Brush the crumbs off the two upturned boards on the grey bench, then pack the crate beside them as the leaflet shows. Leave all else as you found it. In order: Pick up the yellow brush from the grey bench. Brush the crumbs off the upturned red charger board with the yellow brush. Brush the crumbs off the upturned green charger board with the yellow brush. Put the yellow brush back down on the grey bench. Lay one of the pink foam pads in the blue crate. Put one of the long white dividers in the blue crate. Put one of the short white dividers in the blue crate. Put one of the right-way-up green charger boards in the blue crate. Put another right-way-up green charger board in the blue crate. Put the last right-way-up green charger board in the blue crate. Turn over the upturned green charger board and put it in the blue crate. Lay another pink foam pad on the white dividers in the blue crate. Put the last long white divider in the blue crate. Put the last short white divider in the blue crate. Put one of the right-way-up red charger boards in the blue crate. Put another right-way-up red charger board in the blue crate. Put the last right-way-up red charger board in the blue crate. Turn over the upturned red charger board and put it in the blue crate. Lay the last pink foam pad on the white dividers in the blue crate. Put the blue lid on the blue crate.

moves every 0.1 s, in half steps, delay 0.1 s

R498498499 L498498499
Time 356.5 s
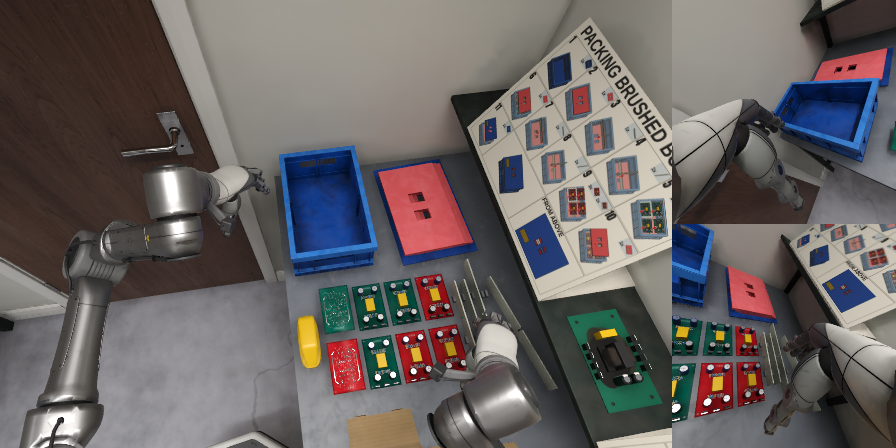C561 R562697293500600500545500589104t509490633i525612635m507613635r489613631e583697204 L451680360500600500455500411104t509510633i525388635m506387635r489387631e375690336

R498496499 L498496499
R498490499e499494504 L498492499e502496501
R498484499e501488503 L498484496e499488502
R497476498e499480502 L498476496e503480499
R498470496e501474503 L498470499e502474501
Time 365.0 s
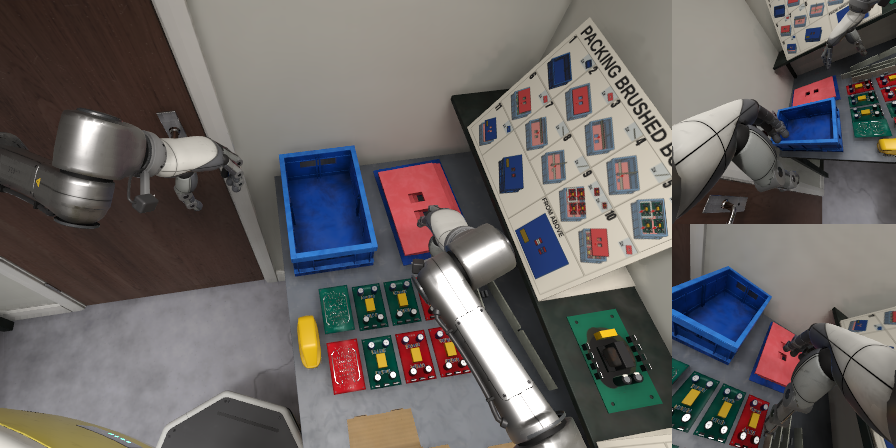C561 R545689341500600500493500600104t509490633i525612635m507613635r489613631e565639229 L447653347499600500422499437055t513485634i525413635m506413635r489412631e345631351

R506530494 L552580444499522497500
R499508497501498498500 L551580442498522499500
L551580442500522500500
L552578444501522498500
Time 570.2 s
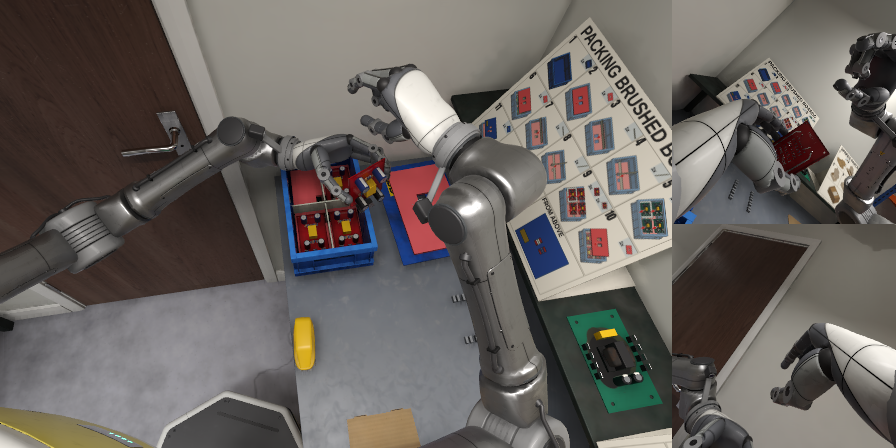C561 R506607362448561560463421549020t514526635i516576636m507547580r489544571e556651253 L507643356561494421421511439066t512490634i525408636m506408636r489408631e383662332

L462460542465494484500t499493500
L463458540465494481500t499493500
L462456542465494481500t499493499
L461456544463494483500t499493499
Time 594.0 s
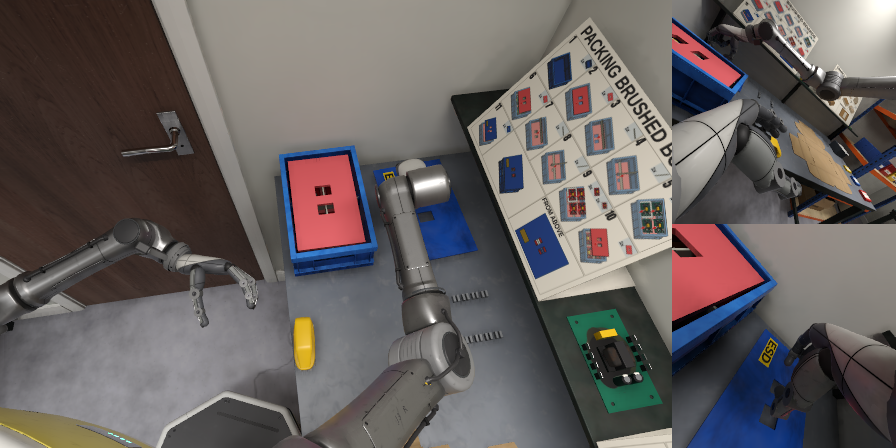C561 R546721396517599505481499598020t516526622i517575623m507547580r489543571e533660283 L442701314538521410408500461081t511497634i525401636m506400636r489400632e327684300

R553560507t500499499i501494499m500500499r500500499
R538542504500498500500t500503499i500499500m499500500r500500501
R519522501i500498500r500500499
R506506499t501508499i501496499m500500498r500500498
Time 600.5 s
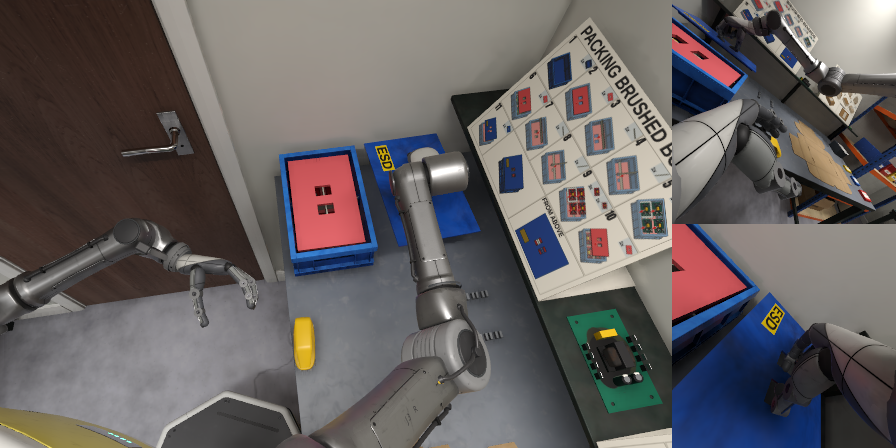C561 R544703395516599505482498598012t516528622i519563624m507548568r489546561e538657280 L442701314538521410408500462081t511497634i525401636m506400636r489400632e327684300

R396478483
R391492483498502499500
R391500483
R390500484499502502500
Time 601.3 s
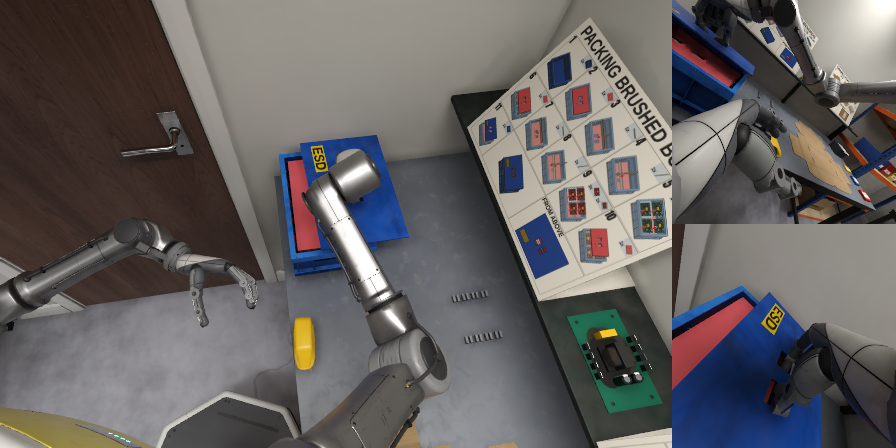C561 R503701389516599504485498599012t516528622i519563624m507548568r489546561e526668280 L442701314538521410408500462081t511497634i525401636m506400636r489400632e327684300

R431508488
R455514492499502502500
R479512496
hold
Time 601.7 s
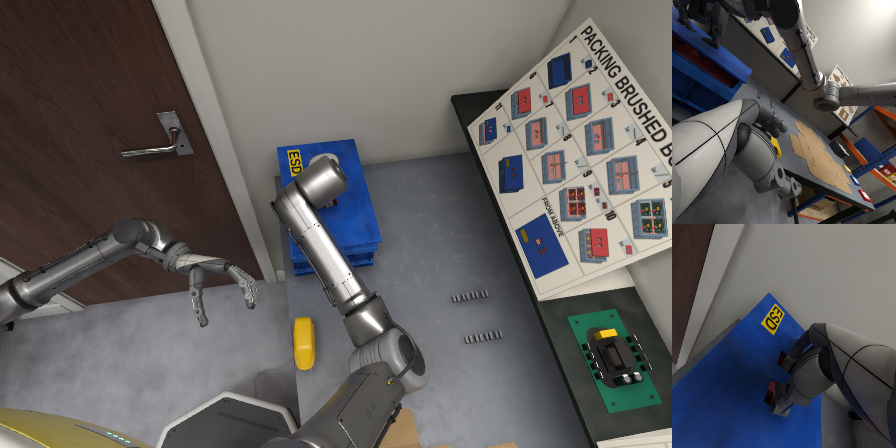C561 R490704388515599504486499599012t516528622i519563624m507548568r489546561e518673281 L442701314538521410408500462081t511497634i525401636m506400636r489400632e327684300

R499498497
R499496497
hold
hold
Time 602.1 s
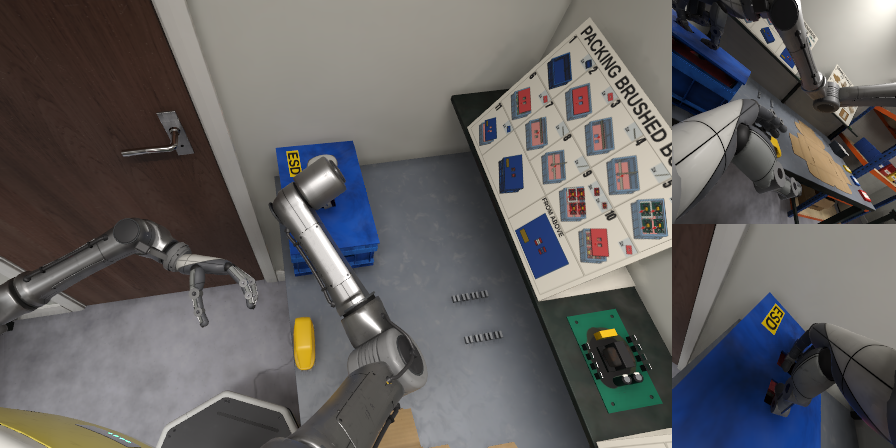C561 R490704388515599504486499599012t516528622i519563624m507548568r489546561e518673281 L442701314538521410408500462081t511497634i525401636m506400636r489400632e327684300

hold
hold
R501498498
hold
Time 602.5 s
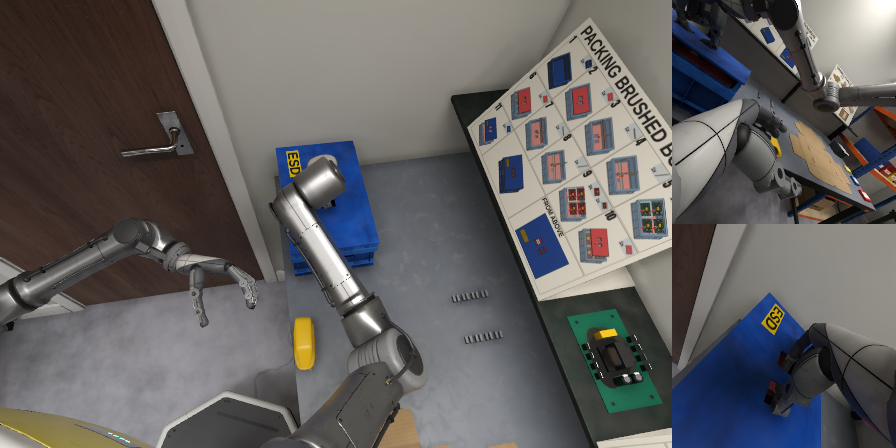C561 R490704388515599504486499599012t516528622i519563624m507548568r489546561e518673281 L442701314538521410408500462081t511497634i525401636m506400636r489400632e327684300

R502498497
hold
hold
R498500499501500498500
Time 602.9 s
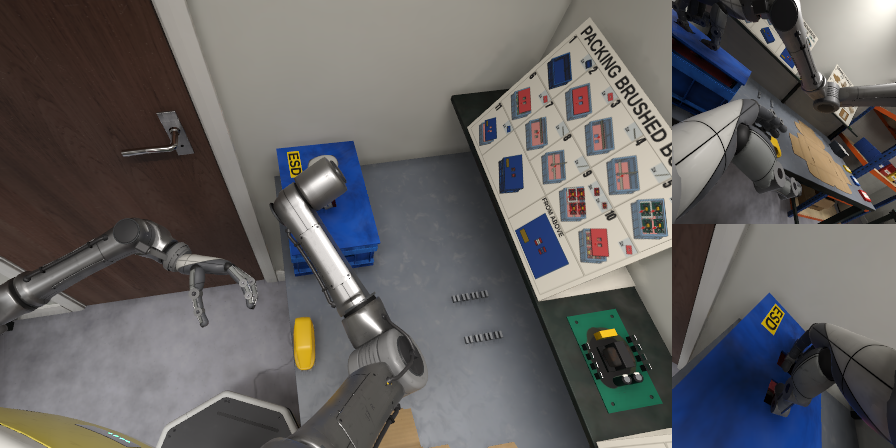C561 R490704388515599504486499599012t516528622i519563624m507548568r489546561e518673281 L442701314538521410408500462081t511497634i525401636m506400636r489400632e327684300

R497504501502502497500e498498506
R497506501502504494500
R500506500503504495500
R498508499
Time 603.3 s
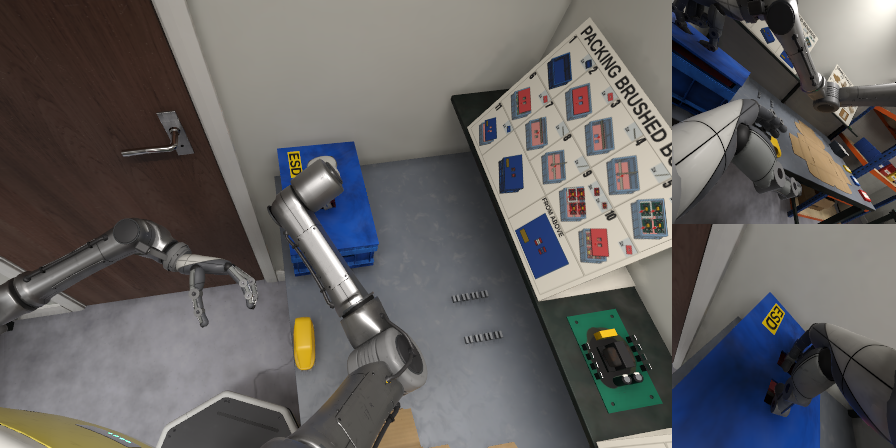C561 R490706388518598504488498599012t516528622i519563624m507548568r489546561e518673281 L442701314538521410408500462081t511497634i525401636m506400636r489400632e327684300

R499510497
R499510497
R499510497t501507498i500494497
R498506499t500502499i500498499
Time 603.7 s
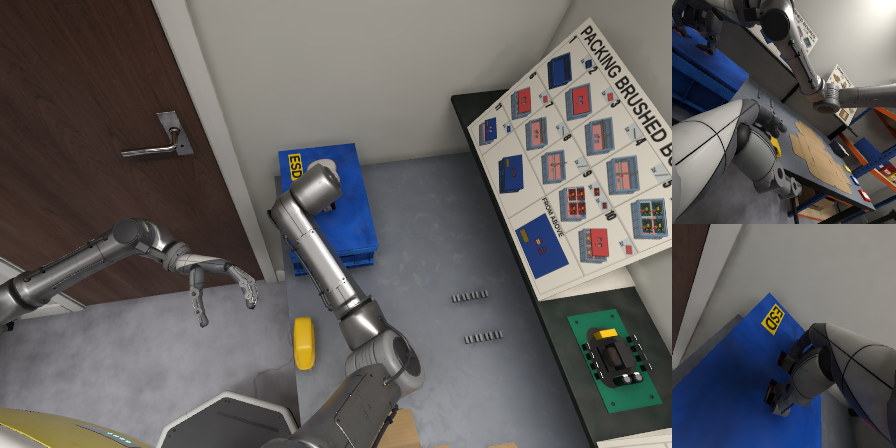C561 R490708388519598505488497599012t516528622i519563624m507548568r489546561e517674280 L442701314538521410408500462081t511497634i525401636m506400636r489400632e327684300

R498502499t500499500i501500500
Ri501501500
Rt500499500i500501500
Rt500499500
Rt499497500i499503500
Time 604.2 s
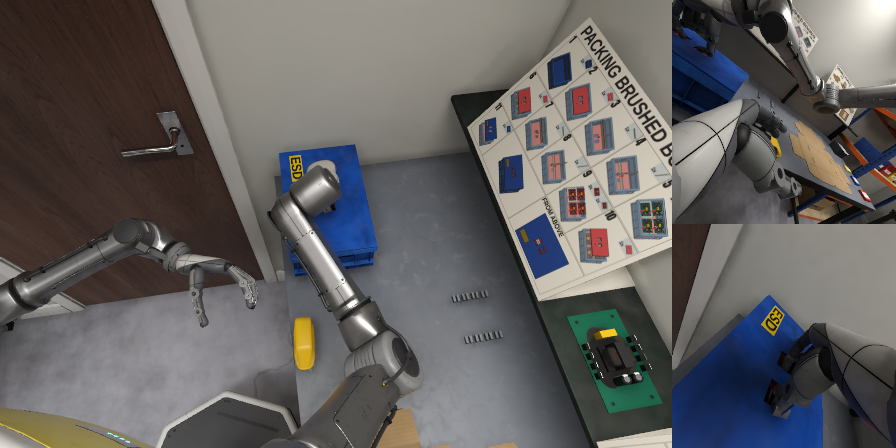C561 R490709388519598505488497599015t516526622i519565624m507548568r489546561e517675280 L442701314538521410408500462081t511497634i525401636m506400636r489400632e327684300

Ri500503499
Rt500499500m500500501
R501496498t500501500i499504500m500499506r500498505
R502478497t501502500i499505500r500497507
R501458496t501503500m500500506r500497507
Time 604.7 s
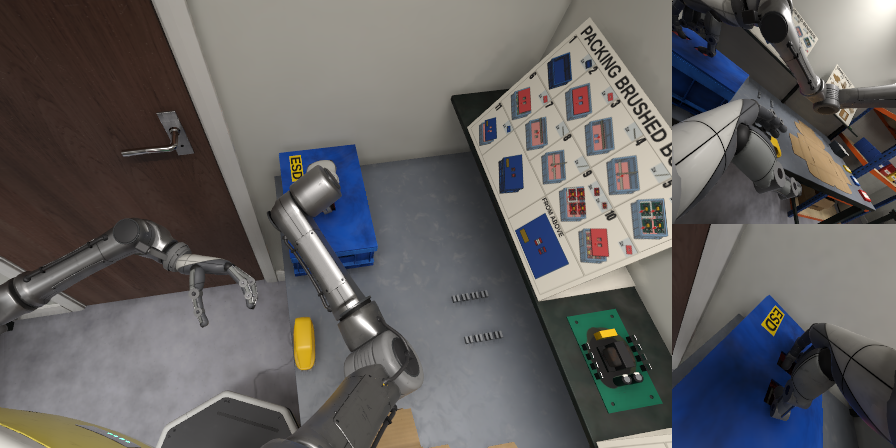C561 R490709388519598505488497599018t515524622i518569624m507547571r489545563e517674280 L442701314538521410408500462081t511497634i525401636m506400636r489400632e327684300

R499440490t500503500m500500507r500499506
R502432482t501503500m500500506
R506422473498500499500
R507418468t500502500m500500502
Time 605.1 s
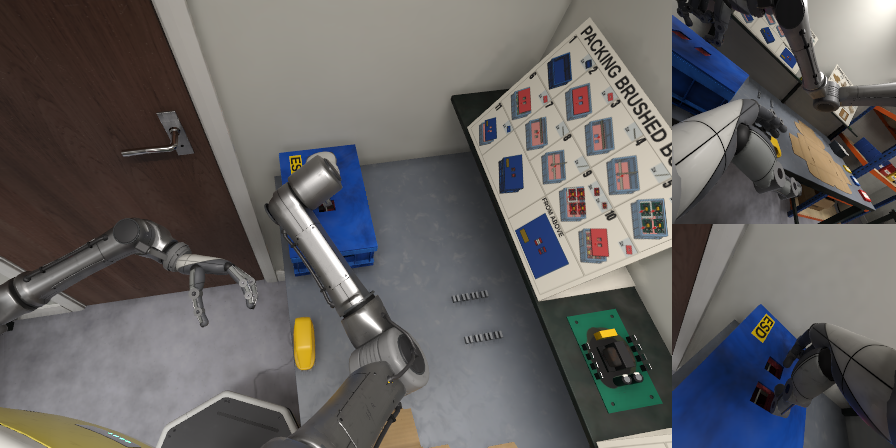C561 R491696386519598506488497599016t516528622i518573623m507547579r489543570e520671281 L442701314538521410408500462081t511497634i525401636m506400636r489400632e327684300

R504430472r500500501
R503450481
R501472488
R499488494
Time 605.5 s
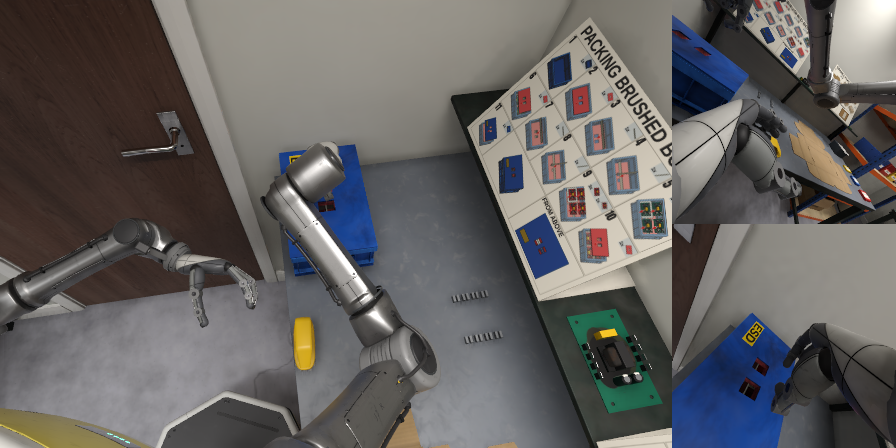C561 R492685381519598505488497599015t516529622i518573623m507547580r489543571e523669282 L442701314538521410408500462081t511497634i525401636m506400636r489400632e327684300

hold
hold
hold
hold
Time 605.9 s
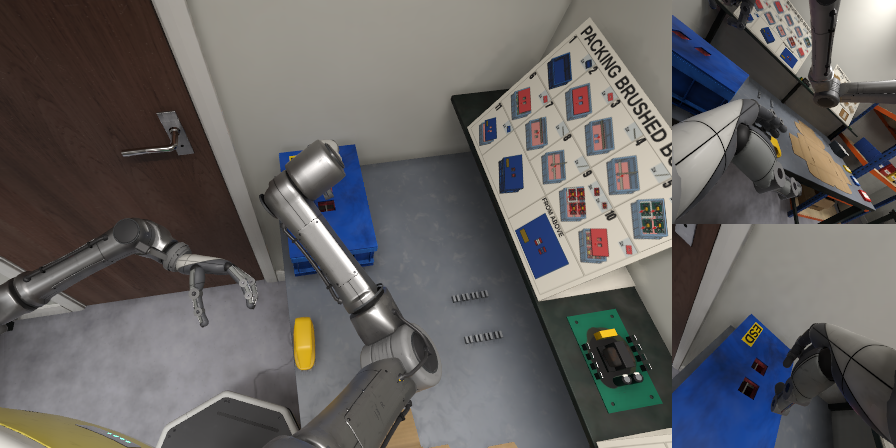C561 R492683381519598505488498599015t516529622i518573623m507547580r489543571e523669282 L442701314538521410408500462081t511497634i525401636m506400636r489400632e327684300

hold
hold
hold
hold
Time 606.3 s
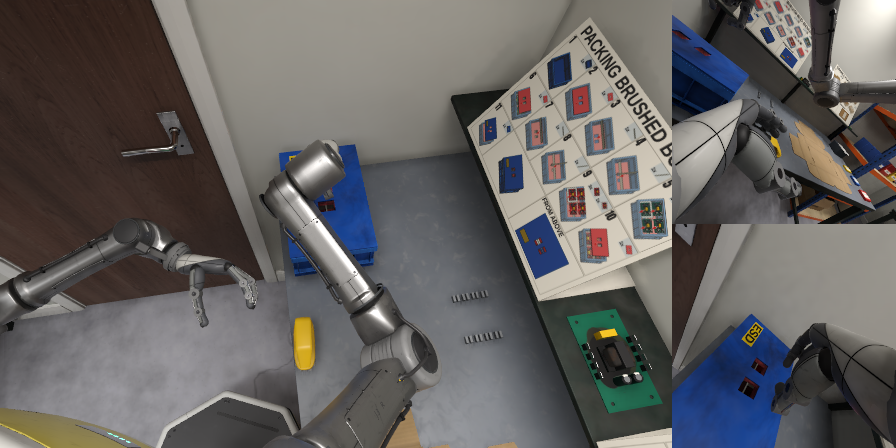C561 R492683381519598505488498599015t516529622i518573623m507547580r489543571e523669282 L442701314538521410408500462081t511497634i525401636m506400636r489400632e327684300

hold
hold
hold
hold
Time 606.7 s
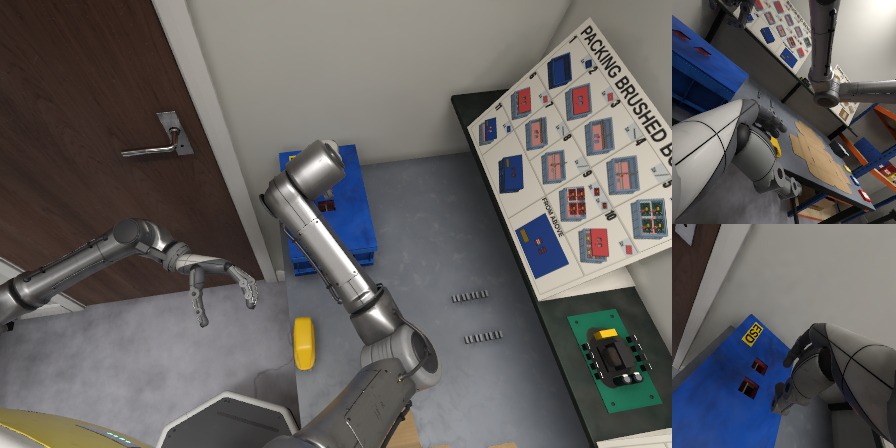C561 R492683381519598505488498599015t516529622i518573623m507547580r489543571e523669282 L442701314538521410408500462081t511497634i525401636m506400636r489400632e327684300

done
